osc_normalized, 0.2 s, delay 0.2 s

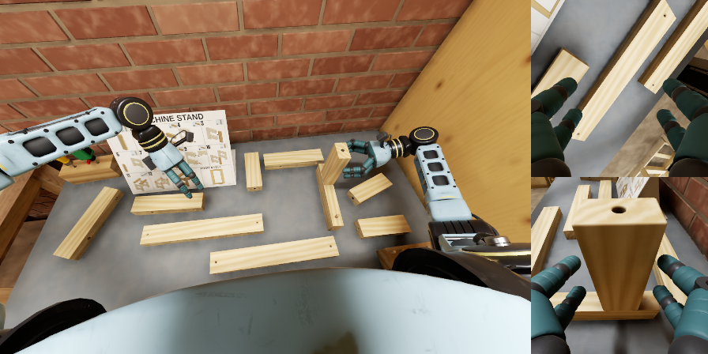R 450 -324 935, 10 90 -42, 99 -11 0, 74, tips 19 -46 131, 19 45 131, -19 45 131, -19 -46 131. L 413 184 972, -31 -23 -92, -73 -57 38, 84, tips 19 50 131, 19 -50 131, -19 -49 131, -19 50 131. Base. Camera 122 -10 1449, 51 -7 -86, -13 -99 0

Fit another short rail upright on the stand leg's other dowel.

[-0.041, -0.060, 0.199, -0.098, -0.063, 0.058, -0.45, 0.000, -0.028, 0.006, 0.000, 0.030, 0.000, 0.000, 0.030, 0.000, 0.000, -0.033, 0.000, -0.053, 0.053, 0.037, 0.000, -0.009, 0.000, -0.50, 0.000, 0.000, 0.000, 0.000, 0.000, 0.000, 0.000, 0.000, 0.000, 0.000, 0.000, 0.000, 0.000, 0.000, 0.000]
